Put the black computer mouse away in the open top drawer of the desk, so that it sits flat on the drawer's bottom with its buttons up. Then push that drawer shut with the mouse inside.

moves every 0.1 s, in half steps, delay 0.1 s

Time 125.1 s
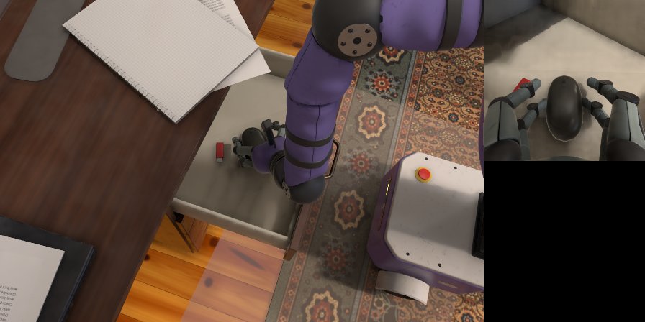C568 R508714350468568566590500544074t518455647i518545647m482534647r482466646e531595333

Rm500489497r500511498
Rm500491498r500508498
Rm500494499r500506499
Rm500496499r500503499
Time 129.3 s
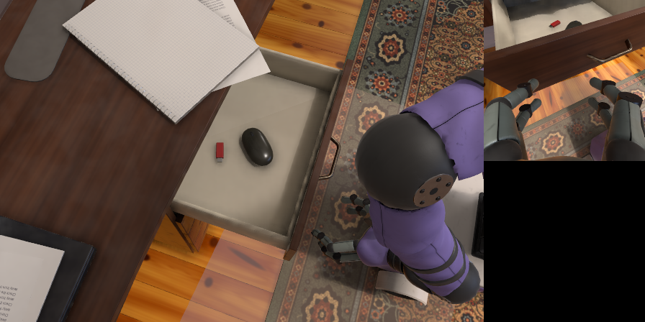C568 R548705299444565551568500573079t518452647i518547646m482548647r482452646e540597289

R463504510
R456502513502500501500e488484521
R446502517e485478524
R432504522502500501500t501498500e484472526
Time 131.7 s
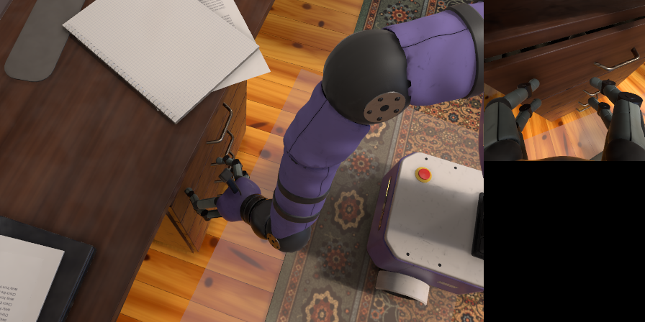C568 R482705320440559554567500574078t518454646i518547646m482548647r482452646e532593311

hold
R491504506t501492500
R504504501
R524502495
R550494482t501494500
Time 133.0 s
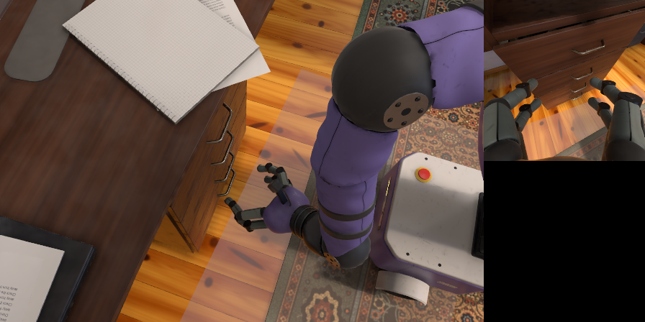C568 R504698313440559555568500574080t519451646i518548646m482548647r482452646e533584304

hold
hold
hold
hold
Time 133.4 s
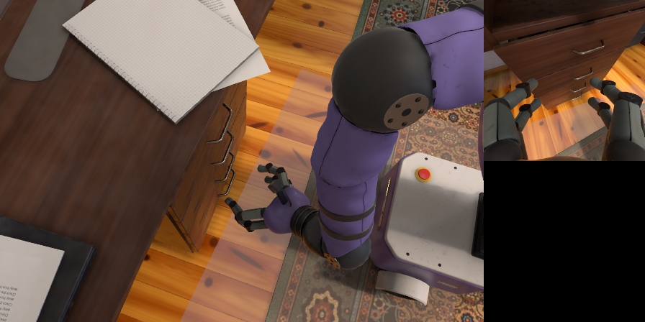C568 R504698313440559555568500573080t519451646i518548646m482548647r482452646e533584304

hold
hold
hold
hold
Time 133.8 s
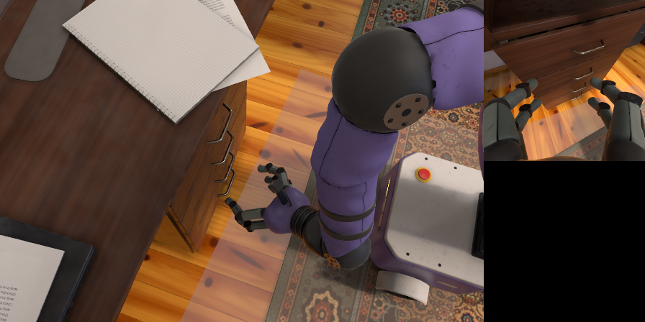C568 R504698313441559555568500573080t519451646i518548646m482548647r482452646e533584304

done
